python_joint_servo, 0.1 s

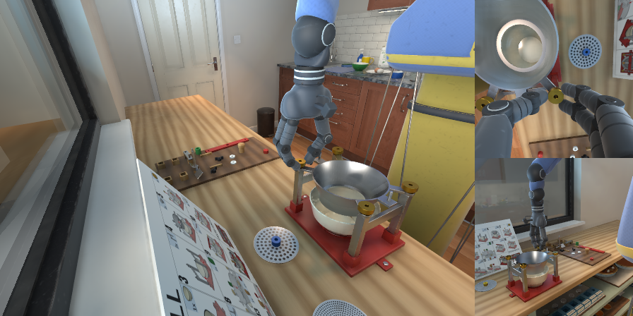R joints 111 18 -134 115 -49 4 -161, 656 -67 176, 0 0 -100, 95 -32 0, 18, tips 0 -21 177, 15 21 178, -15 19 178. Torso joints 918. Base. Camera 1030 261 455, -44 -75 -49, -84 54 -6
arm.servo_j([1.943, 0.309, -2.344, 2.002, -0.849, 0.068, -2.811])
arm.gripper.move(0.018)
arm.move_thumb(0.000, -0.021, 0.177)
arm.move_index(0.015, 0.021, 0.178)
arm.move_middle(-0.015, 0.019, 0.178)
torso.move(0.918)
base.move(0.000, 0.000, 0.000)

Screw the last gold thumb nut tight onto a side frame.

arm.servo_j([1.941, 0.311, -2.341, 2.001, -0.852, 0.067, -2.789])
arm.gripper.move(0.003)
arm.move_thumb(0.000, -0.017, 0.175)
arm.move_index(0.015, 0.017, 0.176)
arm.move_middle(-0.015, 0.017, 0.177)
